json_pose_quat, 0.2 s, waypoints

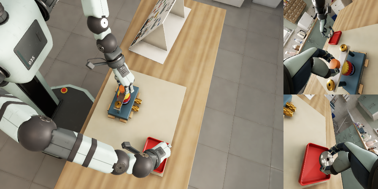R 671 -178 78, -2 1 -100, 59 80 0, 47, tips 12 10 104, 20 69 105, 5 69 105, -8 36 47. L 471 8 143, 0 -1 -100, -88 48 0, 24, tips 12 -20 104, 20 -57 105, 5 -55 105, -9 -36 47. Base. Camera 624 -368 936, -9 42 -90, 95 31 5
{"right": {"position": [0.671, -0.178, 0.078], "rotation": [0.009, -0.313, -0.950, -0.002], "gripper": 0.047, "thumb": [0.012, 0.010, 0.104], "index": [0.020, 0.069, 0.105], "middle": [0.005, 0.069, 0.105], "ring": [-0.008, 0.036, 0.047]}, "left": {"position": [0.471, 0.008, 0.143], "rotation": [0.003, 0.509, -0.861, 0.001], "gripper": 0.024, "thumb": [0.012, -0.020, 0.104], "index": [0.020, -0.057, 0.105], "middle": [0.005, -0.055, 0.105], "ring": [-0.009, -0.036, 0.047]}, "base": [0.000, 0.000, 0.000]}

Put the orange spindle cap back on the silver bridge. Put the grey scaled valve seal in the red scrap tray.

{"right": {"gripper": 0.032, "thumb": [0.014, 0.028, 0.102], "index": [0.019, 0.060, 0.104], "middle": [0.005, 0.060, 0.104], "ring": [-0.008, 0.035, 0.048]}, "left": {"position": [0.471, 0.008, 0.138], "gripper": 0.009, "thumb": [0.016, -0.048, 0.094], "index": [0.018, -0.041, 0.101], "middle": [0.005, -0.043, 0.100]}}
